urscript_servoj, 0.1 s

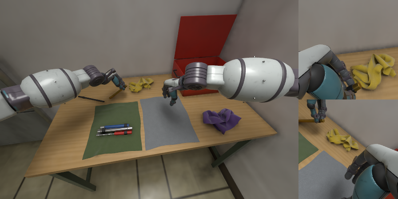R joints 106 66 -92 128 47 -65 65, 637 -225 957, 1 0 -100, 99 12 1, 44, tips 21 26 153, 30 91 154, 6 90 154. L joints 102 38 -91 89 56 -39 77, 873 33 909, 2 -50 -87, -100 -3 0, 10, tips 21 -41 153, 31 -71 155, 6 -71 154. Torso joints 459. Base. Head -12 45. Camera 207 -17 1420, 69 -15 -71, -21 -98 0
servoj([1.8523, 1.1554, -1.5975, 2.2425, 0.8212, -1.1404, 1.1338]) # right
rq_move(161) # right
set_thumb([0.021, 0.026, 0.153]) # right
set_index([0.030, 0.091, 0.154]) # right
set_middle([0.006, 0.090, 0.154]) # right
servoj([1.7798, 0.6600, -1.5895, 1.5462, 0.9750, -0.6748, 1.3388]) # left
rq_move(234) # left
set_thumb([0.021, -0.041, 0.153]) # left
set_index([0.031, -0.071, 0.155]) # left
set_middle([0.006, -0.071, 0.154]) # left
set_torso([0.459])
set_base([0.000, 0.000, 0.0000])
set_head([-0.2114, 0.7861])

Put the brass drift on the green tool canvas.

servoj([1.8522, 1.1549, -1.5978, 2.2430, 0.8206, -1.1417, 1.1344]) # right
rq_move(160) # right
set_index([0.030, 0.090, 0.154]) # right
servoj([1.7526, 0.7155, -1.5627, 1.5534, 1.0619, -0.5512, 1.3048]) # left
rq_move(255) # left
set_thumb([0.025, -0.067, 0.144]) # left
set_index([0.029, -0.054, 0.148]) # left
set_middle([0.007, -0.065, 0.151]) # left
set_base([0.000, 0.000, -0.0001])
